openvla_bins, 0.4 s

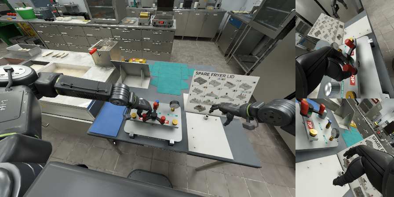R 355 95 497, 0 65 76, -42 -69 59, 70, tips 13 -2 105, 20 80 106, 5 81 105, -8 33 56, -18 33 50. L -17 89 523, -3 66 75, -94 23 -25, 20, tips 12 -22 104, 20 -54 105, 4 -56 106, -9 -36 47, -18 -35 42. Base. Camera 1440, 0 -65 -76

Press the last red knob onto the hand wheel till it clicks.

128 128 128 128 128 128 221 128 128 128 128 128 128 128 128 128 128 128 128 128 128 128 107 109 118 127 123 123 89 128 133 128 128 122 128 128 123 128 128 128 128 128 128 128 128 128 128
